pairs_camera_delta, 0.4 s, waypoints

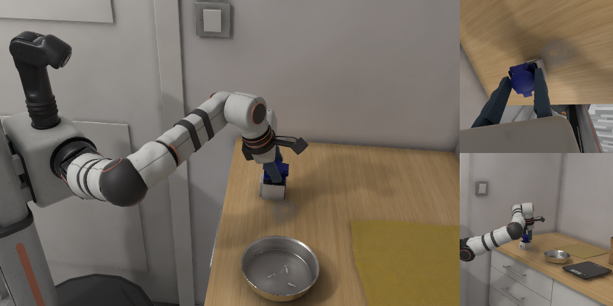R 106 52 1037, 35 65 67, -12 74 -66, 50. Camera 1608, 1 -82 -57

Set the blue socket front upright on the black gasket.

position x=+0 y=+4 z=-1 rotation rx=-2.0 ry=-0.2 rz=+0.2 grip=-10
